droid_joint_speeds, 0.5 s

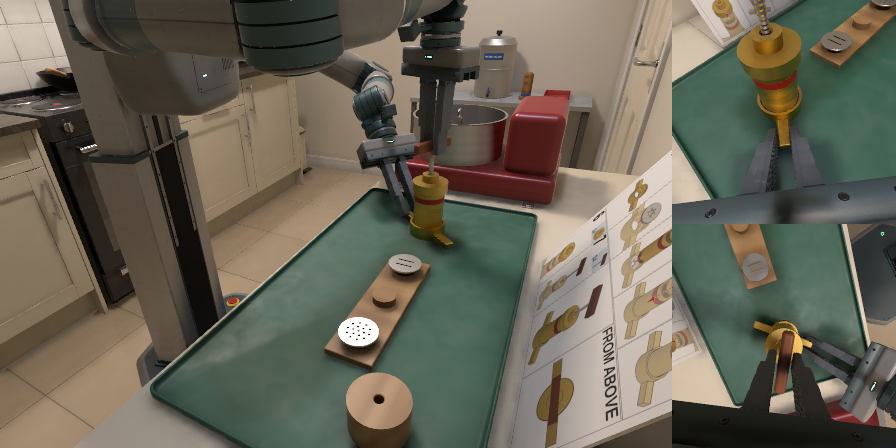R joints 87 32 -82 102 -92 96 22, 603 -138 985, 0 0 -100, -74 67 0, 21. L joints 58 26 -85 114 -146 57 39, 564 -83 826, 40 -56 -73, -81 -58 0, 18. Torso joints 712. Base. Camera 598 -867 1210, -22 86 -47, 97 22 -4

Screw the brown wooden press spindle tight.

[0.00, 0.00, 0.00, -0.01, 0.00, 0.01, 0.09, 0.90, 0.00, 0.00, 0.00, 0.00, 0.00, 0.00, 0.00, 1.00, 0.000, 0.000, 0.000, 0.000]
